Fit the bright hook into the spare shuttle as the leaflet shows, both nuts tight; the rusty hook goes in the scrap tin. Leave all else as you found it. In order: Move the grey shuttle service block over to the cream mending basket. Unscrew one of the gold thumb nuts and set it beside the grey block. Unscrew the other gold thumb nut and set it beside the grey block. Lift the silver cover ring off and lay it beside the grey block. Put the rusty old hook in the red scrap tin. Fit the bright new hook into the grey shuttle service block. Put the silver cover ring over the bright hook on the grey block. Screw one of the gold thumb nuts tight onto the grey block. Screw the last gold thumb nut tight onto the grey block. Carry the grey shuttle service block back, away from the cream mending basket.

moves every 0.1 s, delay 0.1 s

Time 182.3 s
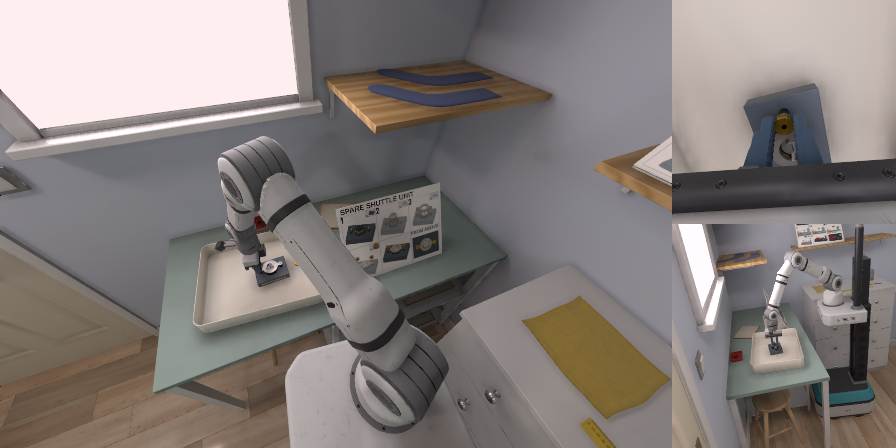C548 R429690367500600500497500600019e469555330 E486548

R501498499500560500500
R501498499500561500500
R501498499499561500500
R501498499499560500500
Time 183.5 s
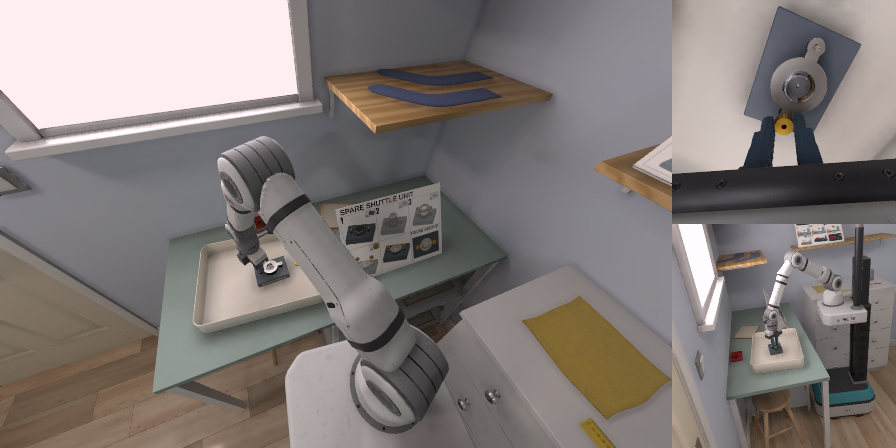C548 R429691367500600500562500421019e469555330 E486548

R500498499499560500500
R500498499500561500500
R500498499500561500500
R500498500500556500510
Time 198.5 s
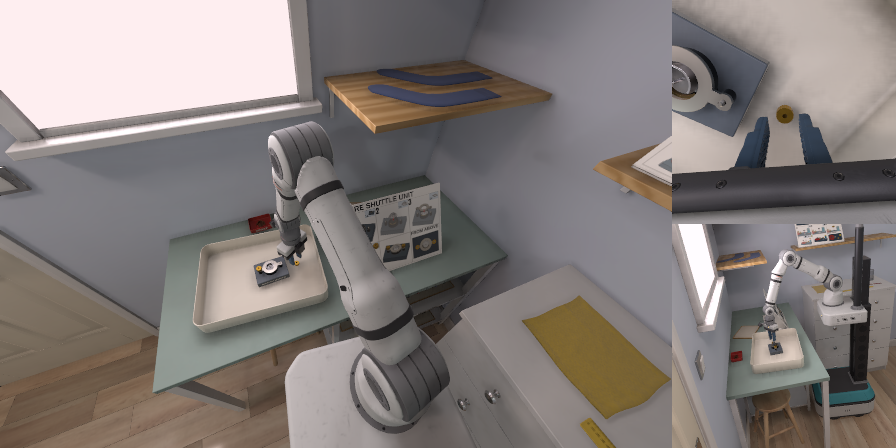C548 R460696380500600500550500587030e485555343 E486548

R501504500500478500500
R501506500500487500500
R500509500
R500511500
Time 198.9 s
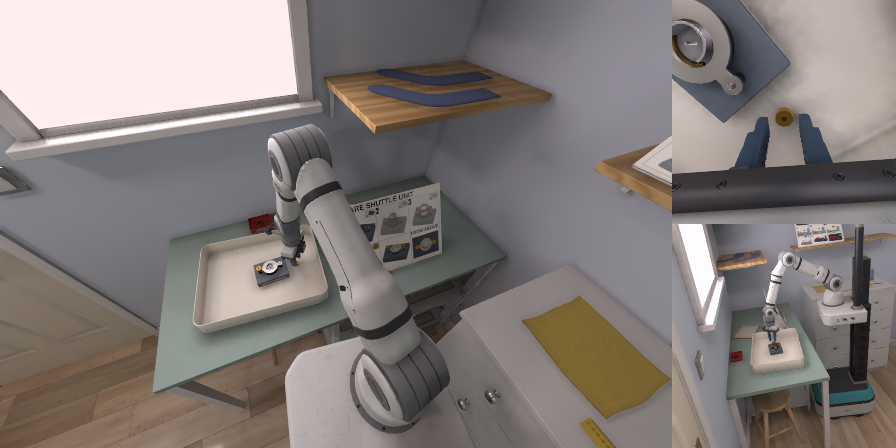C548 R461698381500600500520500598030e484557344 E486548

R500509500501500500483
R500505500
R500502500
hold
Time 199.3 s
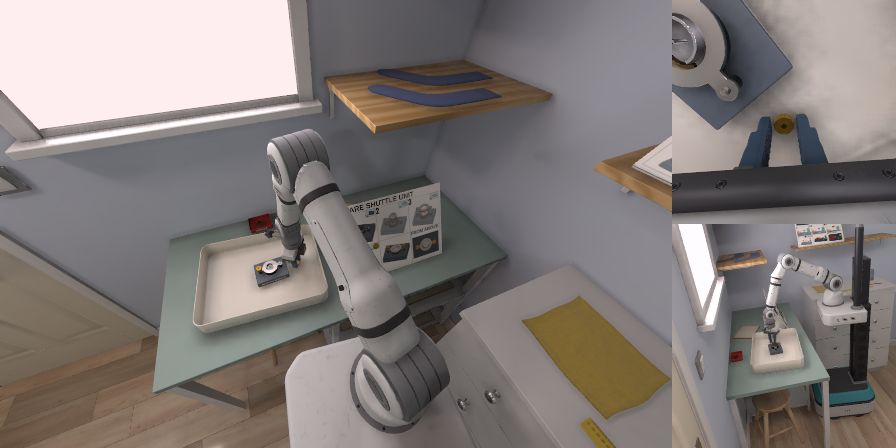C548 R461702381500600501519499598020e483559346 E486548

hold
hold
R500497500500500500493
R500494500500499500500
R500490500500491500500
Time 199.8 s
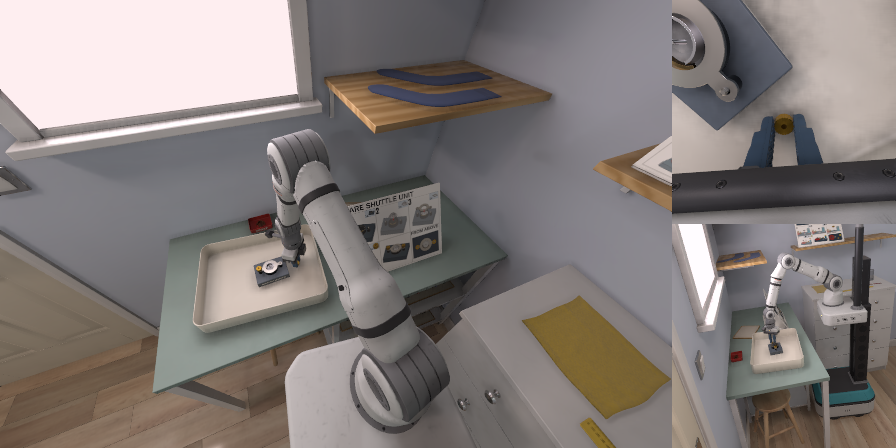C548 R461702381500600501520499598019e483559346 E486548

R500486499500480500500
R500479499500467500500
R500474499500457500500
R499472500500452500500
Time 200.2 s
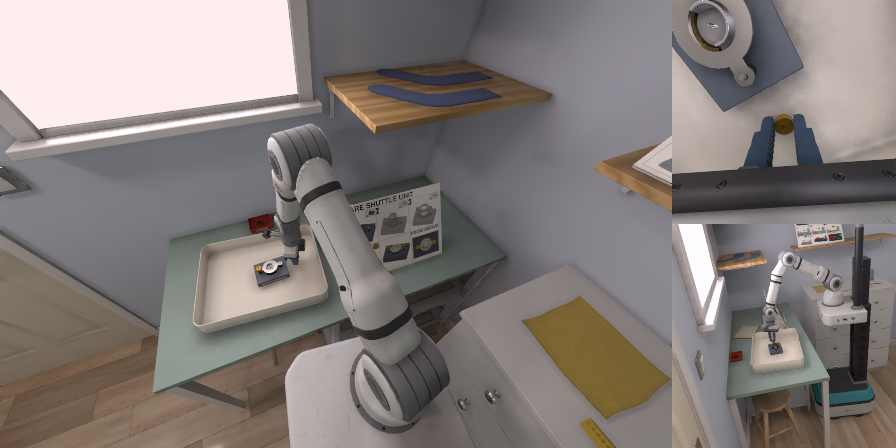C548 R461695380500600501487499599019e486553342 E486548

R496474498500451499500
R490481496500450499500
R484487493500450500500
R478494491500450500500
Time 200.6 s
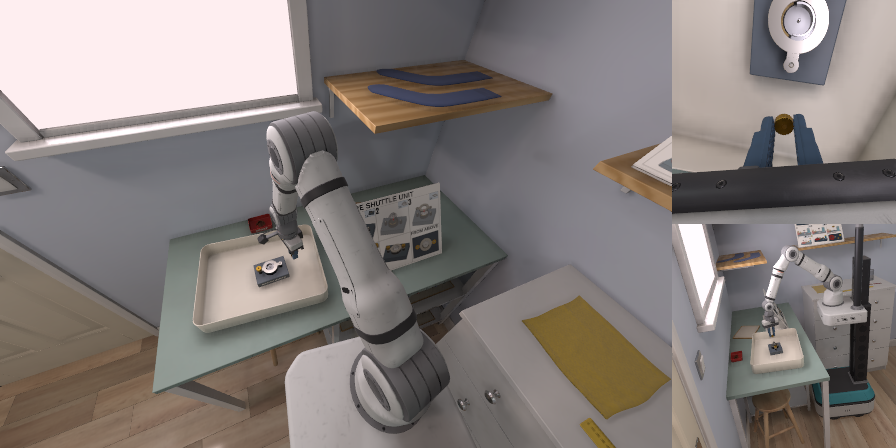C548 R459686380500600501433500574019e486548338 E486548

R475498489500451500500
R476501490500454500500
R480502492500460500500
R488504495500470500500
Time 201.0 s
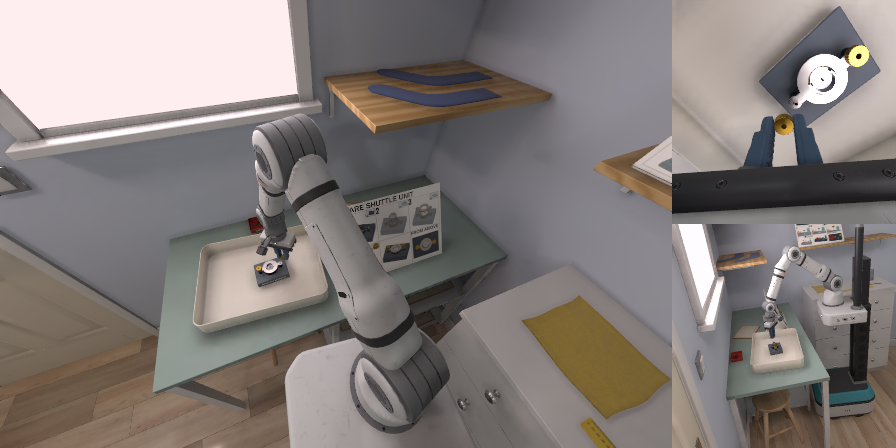C548 R450685376500600500401500516019e482548335 E486548

R495506497500480500500
R499504499500490501500
hold
hold
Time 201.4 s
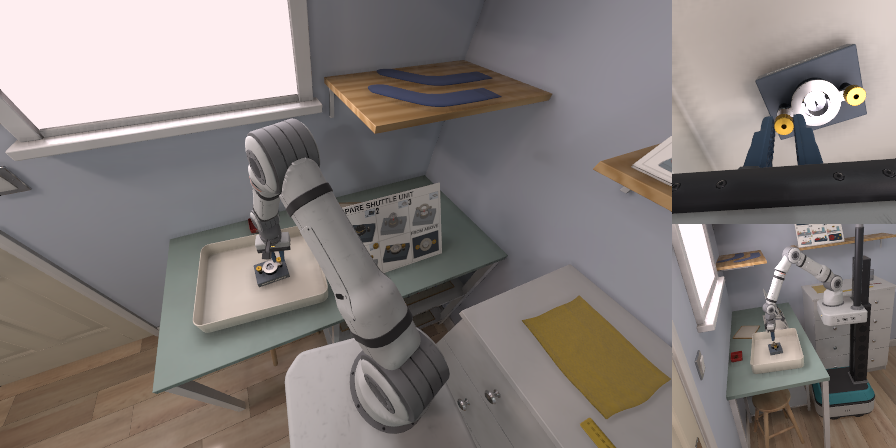C548 R447687374500600500401500484019e479550335 E486548

R500500500
hold
R500501500
R500502499
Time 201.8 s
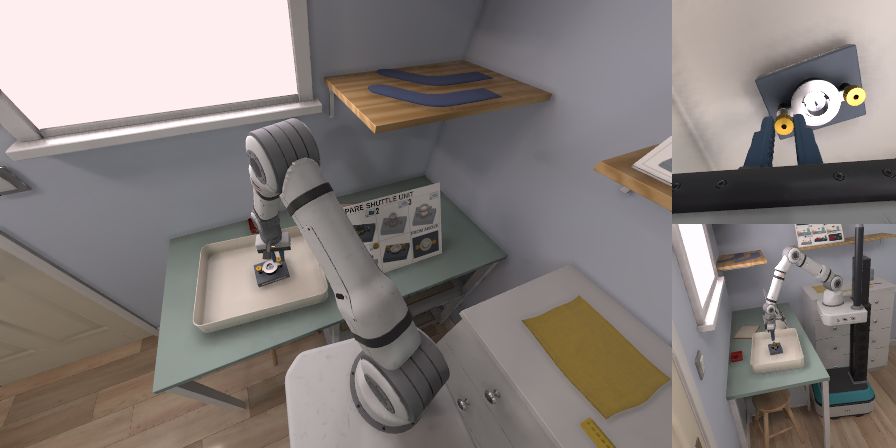C548 R446687375500600500401500484019e479550335 E486548

R500503499
R500504500
R500504500500499499500
R501504500
